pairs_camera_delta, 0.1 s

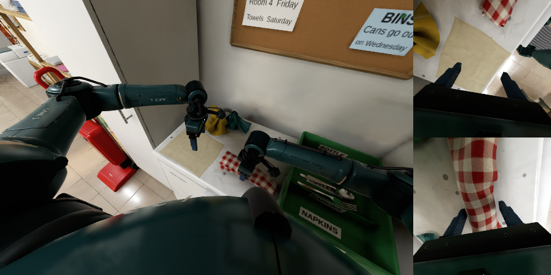R 167 136 594, 8 57 82, -56 71 -44, 73. L -32 5 590, 0 66 75, -29 72 -63, 90. Base. Camera 581, 0 -66 -75

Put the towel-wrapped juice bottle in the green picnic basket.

R: position x=+0 y=+3 z=+3 rotation rx=+0.0 ry=+0.0 rz=+0.0 grip=-4 | L: position x=+0 y=+0 z=+0 | base forward=+0 left=+0 turn_left=+0.0
